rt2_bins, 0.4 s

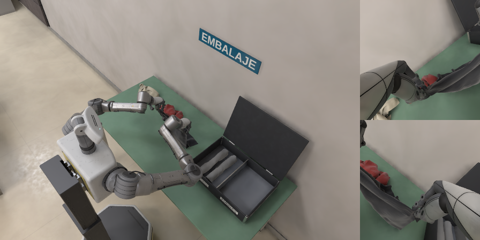R 687 -17 209, 9 1 -100, 100 4 9, 0, tips 17 42 135, 29 51 135, 6 54 136, -11 51 132. L 691 229 210, 9 -1 -100, -99 6 -9, 0, tips 17 -42 135, 26 -56 136, 7 -58 135, -11 -52 132. Base. Camera -154 -811 1603, 47 47 -75, 72 -69 2

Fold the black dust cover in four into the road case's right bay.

0 144 129 176 127 123 123 255 128 128 128 128 128 128 128 128 128 128 128 128 144 130 176 129 122 134 255 128 128 128 128 128 128 128 128 128 128 128 128 128 128 128
